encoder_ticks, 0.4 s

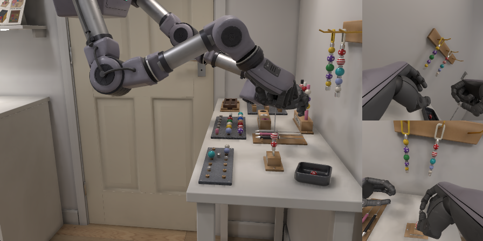R joints 16 15 101 26 -77 28, 572 -295 156, 4 44 -90, 97 -24 -7, 0, tips 15 36 109, 22 55 110, 5 44 69, -12 41 61, -27 39 55. L joints 42 -17 27 100 -43 -51, 619 -186 142, 0 -98 -19, -95 6 -29, 21, tips 15 -29 125, 22 -65 126, 5 -65 125, -12 -65 122, -32 -65 109. Torso joints 620. Base. Camera 481 -1140 338, -17 95 -25, 99 17 -2
2229,2222,3193,2349,1175,2366,0,15,36,109,22,55,110,5,44,69,-12,41,61,-27,39,55,2524,1849,2355,3190,1557,1468,21,15,-29,125,22,-65,126,5,-65,125,-12,-65,122,-32,-65,109,620,0,0,2048

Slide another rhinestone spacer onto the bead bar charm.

2222,2219,3192,2342,1183,2369,0,16,39,107,22,53,108,5,44,69,-11,41,62,-27,38,56,2525,1849,2354,3190,1557,1468,20,15,-30,124,22,-65,125,5,-65,125,-13,-65,122,-32,-65,109,620,0,0,2048
